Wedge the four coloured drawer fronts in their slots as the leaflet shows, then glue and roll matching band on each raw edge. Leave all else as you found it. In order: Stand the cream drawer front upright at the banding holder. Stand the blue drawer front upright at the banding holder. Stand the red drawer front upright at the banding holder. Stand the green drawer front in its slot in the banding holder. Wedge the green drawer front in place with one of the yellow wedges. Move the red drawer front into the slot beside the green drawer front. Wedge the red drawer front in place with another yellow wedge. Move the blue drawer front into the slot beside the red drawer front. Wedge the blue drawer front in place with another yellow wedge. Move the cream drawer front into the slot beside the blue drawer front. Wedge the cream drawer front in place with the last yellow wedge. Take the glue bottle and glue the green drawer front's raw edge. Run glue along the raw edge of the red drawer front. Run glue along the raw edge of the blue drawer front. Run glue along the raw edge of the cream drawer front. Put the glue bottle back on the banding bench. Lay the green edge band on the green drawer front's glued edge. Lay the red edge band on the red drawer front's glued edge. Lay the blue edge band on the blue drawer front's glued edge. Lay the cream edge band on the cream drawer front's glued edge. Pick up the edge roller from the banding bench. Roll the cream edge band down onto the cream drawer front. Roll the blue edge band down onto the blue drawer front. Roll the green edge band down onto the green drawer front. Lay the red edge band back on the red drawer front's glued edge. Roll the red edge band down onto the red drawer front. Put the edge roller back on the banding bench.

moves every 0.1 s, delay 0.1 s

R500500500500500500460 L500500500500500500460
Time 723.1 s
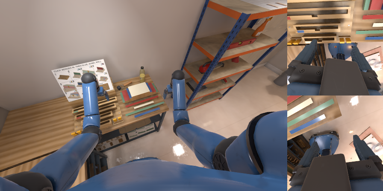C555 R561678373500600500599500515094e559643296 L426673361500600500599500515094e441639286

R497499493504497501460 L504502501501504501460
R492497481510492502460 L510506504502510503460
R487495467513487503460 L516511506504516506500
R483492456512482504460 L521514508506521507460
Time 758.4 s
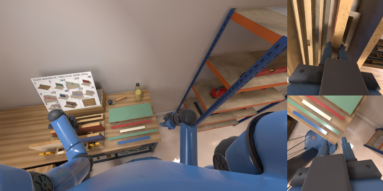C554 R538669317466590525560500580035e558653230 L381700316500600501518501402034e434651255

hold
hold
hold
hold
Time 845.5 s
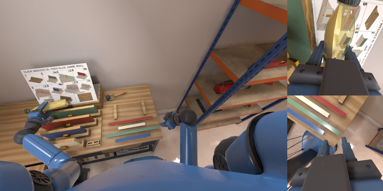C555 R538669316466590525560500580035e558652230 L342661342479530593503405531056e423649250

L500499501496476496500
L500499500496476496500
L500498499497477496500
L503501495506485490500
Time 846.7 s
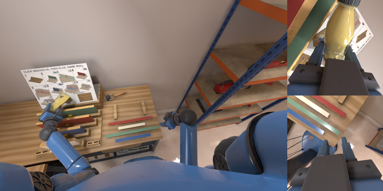C555 R538670316466591525560500580035e558652230 L356660341453526584453412501056e443654241

L531499505
L531499505
L531499506
L532499506
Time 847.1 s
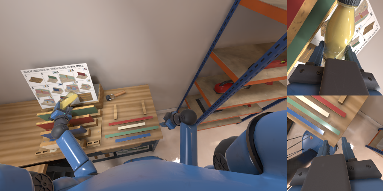C555 R538669316466591525560500580035e558652230 L369660344453526584453412501056e450655236

L532499505
L531498505
L531498506
L531499506
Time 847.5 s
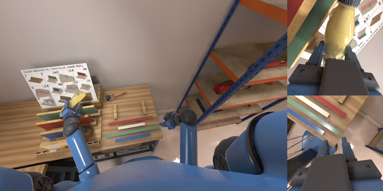C555 R538670316466590525560500580035e558653230 L383660346453526584453412501056e454655231

L531499506
L531499505
L531499505
L531499506
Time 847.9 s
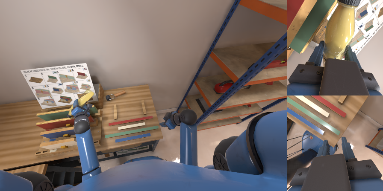C555 R538670316466590525560500580035e558652230 L399660349453526584453412501056e455654225

L531500506
L531499505
L531499505
L531499506
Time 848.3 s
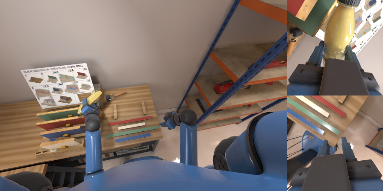C555 R538670316466590525560500580035e558653230 L411660351453526584453412501056e454654224

L531499506500500501500
L526504506492500507500
L520511506482500515500
L513505499477500519500
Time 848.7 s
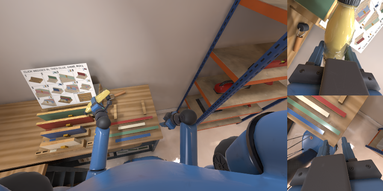C554 R538669316466590525560500580035e558652230 L423662354451530582460409509056e451654226

L508495491476500519500
L504493491484501513500
hold
hold
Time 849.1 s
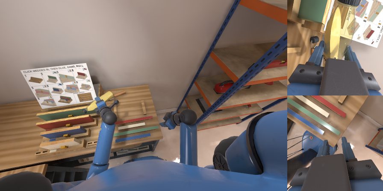C555 R538670316466590525560500580035e558652230 L426662351443540572482409536056e451655231

hold
L481499490496488491500
L463499480491477483500
L459499477489474480500
